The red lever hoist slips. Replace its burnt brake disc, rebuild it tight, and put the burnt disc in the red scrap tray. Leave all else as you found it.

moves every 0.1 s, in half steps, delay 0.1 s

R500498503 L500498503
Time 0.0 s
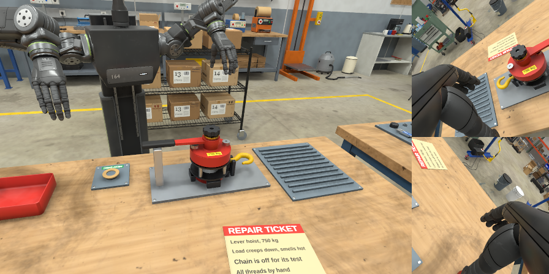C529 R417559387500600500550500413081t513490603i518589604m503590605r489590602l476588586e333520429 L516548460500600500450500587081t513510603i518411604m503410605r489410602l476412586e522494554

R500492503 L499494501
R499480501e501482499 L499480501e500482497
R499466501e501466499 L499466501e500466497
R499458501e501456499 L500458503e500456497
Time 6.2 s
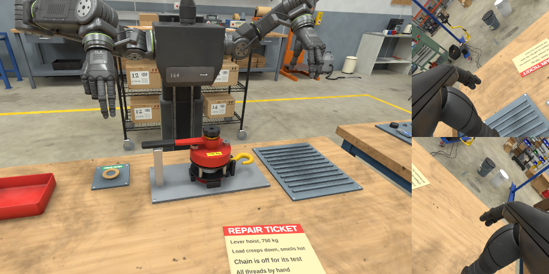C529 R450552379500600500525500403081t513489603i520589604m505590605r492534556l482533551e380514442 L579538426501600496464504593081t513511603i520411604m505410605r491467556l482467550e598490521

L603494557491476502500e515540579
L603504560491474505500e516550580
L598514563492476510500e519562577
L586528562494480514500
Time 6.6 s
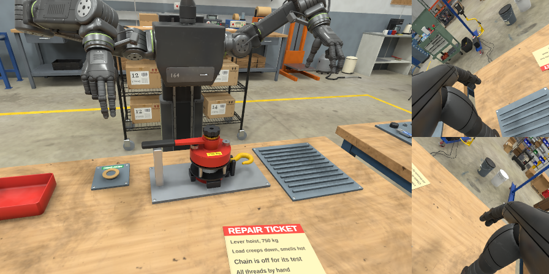C529 R450553379500600500525500403081t513489603i520589604m505590605r492534556l482533551e380514442 L594538434499600491453508588081t513511603i520411604m505410605r491467556l482467550e601498535

L571542554494486517500e521582559
L553554544494490517500e523592546
L531562528495498518500e526598528
L511568512496504517500e528602510
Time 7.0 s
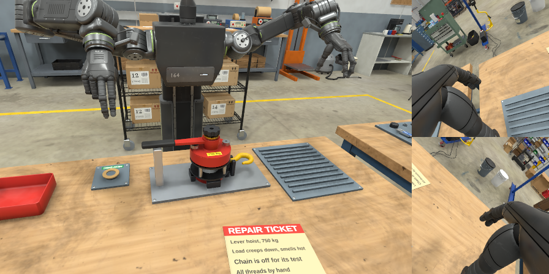C529 R450552379500600500525500403081t513489603i520589604m505590605r492534556l482533551e380514442 L606545442490598486445506584081t513511603i520411604m505410605r491467556l482467550e605512544

L490568495499512517500e529598490
L473566479501518513500e530594473
L456558467502524509500e529580457
L445550458501528504500e527564446
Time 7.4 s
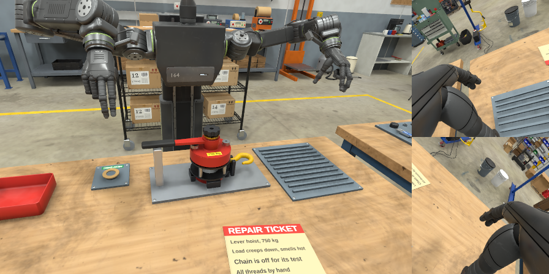C529 R450552379500600500525500403081t513489603i520589604m505590605r492534556l482533551e380514442 L604556441479597486451502587081t513511603i520411604m505410605r491467556l482467550e609528542

L437540455501530499500e523546439
L434530454503530494500e519532434
L437522457503530489500e516520431
L442514460503530486500e512512433
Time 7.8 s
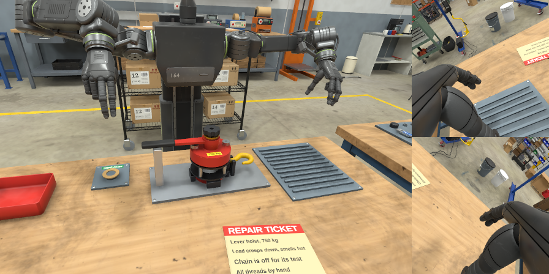C529 R450553379500600500525500403081t513489603i520589604m505590605r492534556l482533551e380514442 L594563434478597491466501594081t513511603i520411604m505410605r491467556l482467550e613534531

Re503496500 L448508466504528483500e510494440
Re503496500 L456504472504526480500e505484446
L464500478505522479500e502474452
L474498483504520478500e501472459
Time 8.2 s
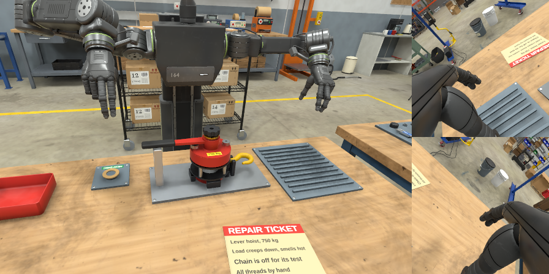C529 R450553379500600500525500403081t513489603i520589604m505590605r492534556l482533551e380513442 L586565428486599496481501598081t513511603i520411604m505410605r491467556l482467550e614533522

L482496486504516480500e500474467
L488496492504512483500e498474474
L492496494502508487500
L496496498502506490500
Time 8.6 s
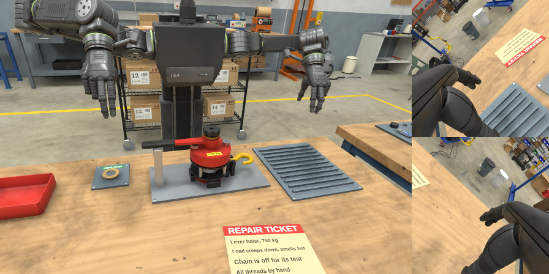C529 R450552379500600500525500403081t513489603i520589604m505590605r492534556l482533551e380513442 L584565426497600500491500600081t513511603i520411604m505410605r491467556l482467550e614529518

hold
L499498501
hold
hold
hold
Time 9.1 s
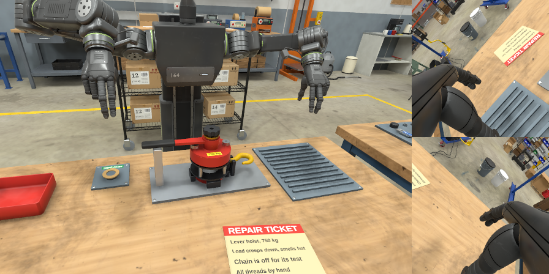C529 R450552379500600500525500403081t513489603i520589604m505590605r492534556l482533551e380513442 L583564425500600500493500600081t513511603i520411604m505410605r491467556l482467550e614528517

hold
L498498504
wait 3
R518506511500510500500t500502501i500495501m500498500
R537512520500522500500t500507501i500490501m500492500 L499498501
R562520533500534500500t500511501i500487501m500488500
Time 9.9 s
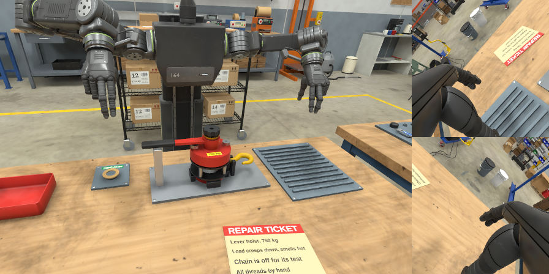C529 R451553379500600500522500402081t513491604i520586605m505589605r492534556l482533551e382512441 L583564426500600500493500600081t513511603i520411604m505410605r491467556l482467550e614528517

R577524540500542500500t500507501i500495500m500488500e571450459
R587528545500546500500t500505500i500496500m500495500e595428459
R588528547500548500500t500504500m500497500e615412466
R588528547500550500500e633408474
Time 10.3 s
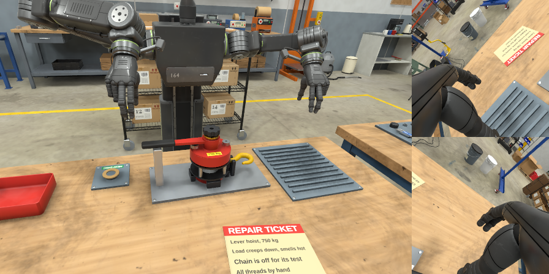C529 R464557385500600501499501400064t513500605i520576605m505577605r492534556l482533551e395502434 L583564426500600500493500600081t513511603i520411604m505410605r491467556l482467550e614528517

R587528545499550499500m500497500r500500499l500500499e645414481
R587528545499550499500t500509500i500495500m500494499r500500498l500500498e656424490
R586528546500550500500t500504500i500499500m500498500r500500499l500500499e663434501
R586528546500550500500t500499500i500501500m500502500e668446512
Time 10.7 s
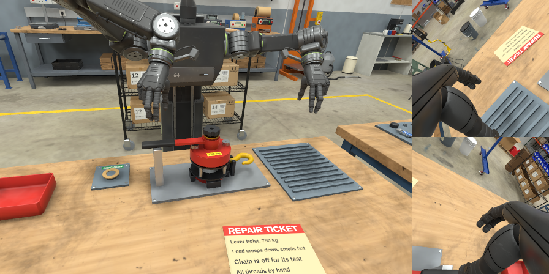C529 R481563393500600500467500406052t513507605i520573606m505572605r492534555l482533549e420488432 L583564426500600500493500600081t513511603i520411604m505410605r491467556l482467550e614528517

R584528545500550500500t500496500r500500501l500500501e665462520
R586528544500550500500m500502500e652486518
R586528544500550500500e644504518
R586530544500548500500e627524509
